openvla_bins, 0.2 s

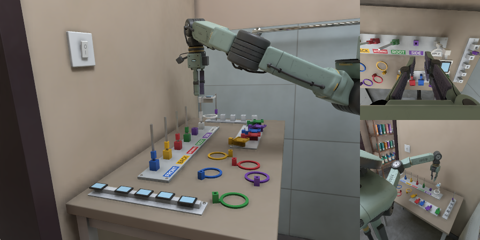R 74 -120 1091, 6 97 22, 34 -22 92, 22. Base. Camera 324, -5 -97 -22

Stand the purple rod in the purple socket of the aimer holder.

144 119 160 129 125 127 47 128 128 128
